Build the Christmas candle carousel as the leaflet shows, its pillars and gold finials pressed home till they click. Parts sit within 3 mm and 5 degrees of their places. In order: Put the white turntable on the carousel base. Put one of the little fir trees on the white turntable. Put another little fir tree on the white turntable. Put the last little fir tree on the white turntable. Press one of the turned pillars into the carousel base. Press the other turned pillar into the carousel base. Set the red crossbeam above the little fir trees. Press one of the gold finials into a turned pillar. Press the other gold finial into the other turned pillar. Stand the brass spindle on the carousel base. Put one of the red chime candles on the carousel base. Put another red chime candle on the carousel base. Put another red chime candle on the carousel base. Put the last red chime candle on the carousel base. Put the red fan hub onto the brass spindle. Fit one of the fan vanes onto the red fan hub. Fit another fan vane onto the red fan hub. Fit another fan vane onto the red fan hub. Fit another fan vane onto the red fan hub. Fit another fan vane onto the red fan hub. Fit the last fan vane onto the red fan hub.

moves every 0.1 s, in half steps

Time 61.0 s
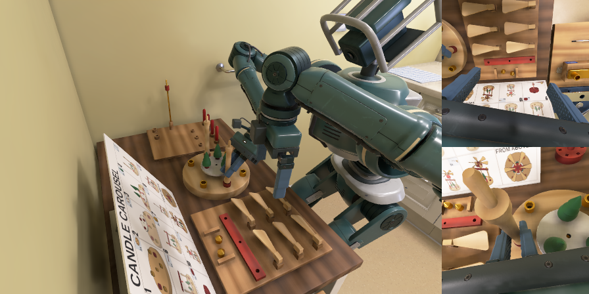C533 R507623404437568462447497585015e522556491 L530582351500600499516499401110e588550311

R500510500
R500506500
R500504500
R501500499
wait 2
R501500499501500499511 L497484497500494500460
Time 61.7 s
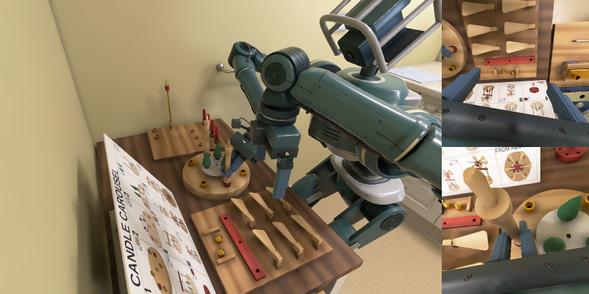C533 R506623404438568462447498585015e522556491 L530582351501600499516499401110e588550311

R503498500 L495470494500488500460
R512486508 L489478485500478500460
R523472517500500500500 L484496477500470500460
R532460520 L483516475500466500460
R534452523 L485530481500464500460
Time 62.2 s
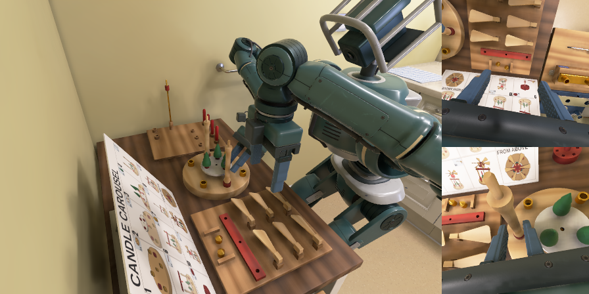C533 R511618407438569462447498585026e523552493 L527579347501600499537499407074e587549312

R528438531500504500500 L489536488500464500466
R519422539500510500500 L493540490500464500500
R506414548500514500500 L496542493500462500500e507508493
R496414558500516500500 L497542494500462500500
R477422567500518500500 L497540497499464501500
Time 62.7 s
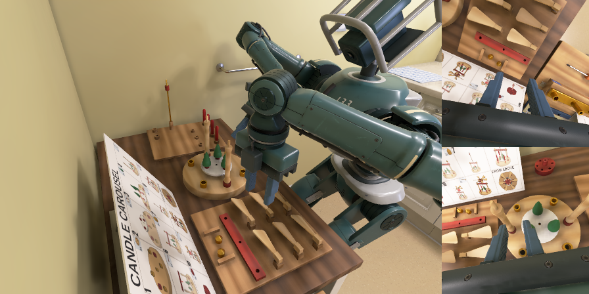C533 R515597419435569468455498589026e530540506 L525590344501600500567499426040e588552310

R461434573501518499500e537480574 L497542497499464501500
R444450575501516499500e533494575 L497542497501464501500
R432464574500516500500 L497540497500464500500
R425476573500518500500 L499540499500464500500
R420484572501518501500 L499542499500462500500
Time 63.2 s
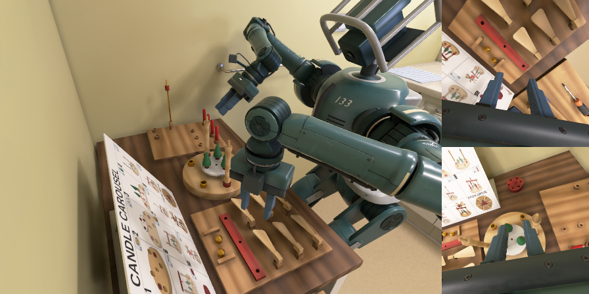C533 R500585439431569479469499595026e538540525 L524601344501600499588499453040e589556308

R417492569501518501500 L497542497500464500500
R414498566500518500500 L499542499500464500500
R413506565500518500500 L499542499500464500500
R412508561500518503500e502516514 L500542500500464500500
R409510558500518503500 L499540499501462501500e501504499
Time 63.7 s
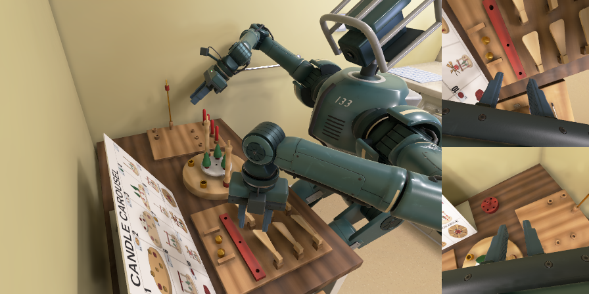C533 R476585456428569490485499599026e539546533 L524613343501600499599499486040e589560307

R410514552500518500500 L499540499501464501500
R409526542500516500500 L500540500500464500500
R408534532500516500500 L500544500500464500500
R414540515500514500500 L499542499499464501500
R428544501501510501500 L500542500500464500500
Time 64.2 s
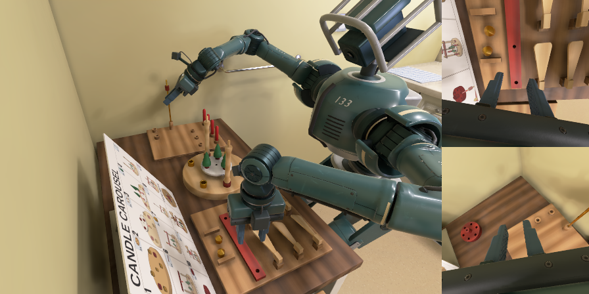C533 R452592466428570501500499600026e533552528 L524624343500600499598500520040e588562307

R449540492500506503500 L500540500500466500500
R467530487 L500540500500470500500
R485516489 L500540500500478500500
R497506494500500500500 L500536500500488500500
L500522500
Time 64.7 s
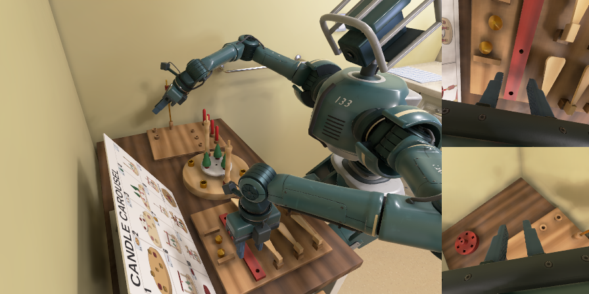C533 R444598465428569503503499600026e529555522 L524635343501600499590499543040e587565307

hold
hold
hold
L500512497501498501500
L502524496
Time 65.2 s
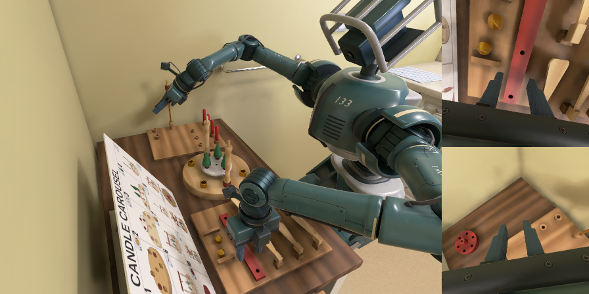C533 R444598465428569503503499600026e529555522 L524638343500600500590500544040e587566306

L502526496500500500500
L500522500
L500512500e499494501
Le497494503
hold
